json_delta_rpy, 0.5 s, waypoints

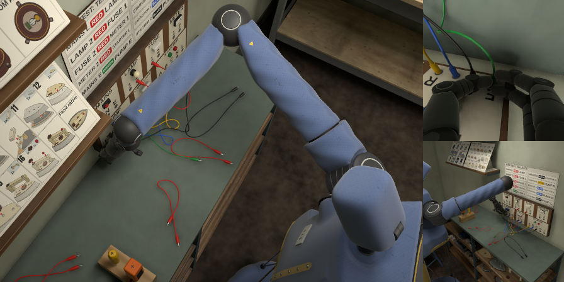R 878 -199 116, 47 -19 -86, 10 98 -17, 0, tips 0 -14 159, 15 11 160, -15 5 157. Base. Camera 353 367 1489, 12 -47 -87, -92 -37 7

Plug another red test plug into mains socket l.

{"arm": {"position": {"x": -1.0, "y": 1.1, "z": 0.7}, "rotation": {"roll": 0.0, "pitch": -0.1, "yaw": 0.3}, "grip": 0.15, "thumb": {"thumb_x": 0.0, "thumb_y": -10.7, "thumb_z": -0.5}, "index": {"index_x": 0.0, "index_y": 10.8, "index_z": 0.7}, "middle": {"middle_x": 0.0, "middle_y": 16.0, "middle_z": 4.0}}, "base": {"forward": -0.1, "left": 0.1, "turn_left": 0.0}}
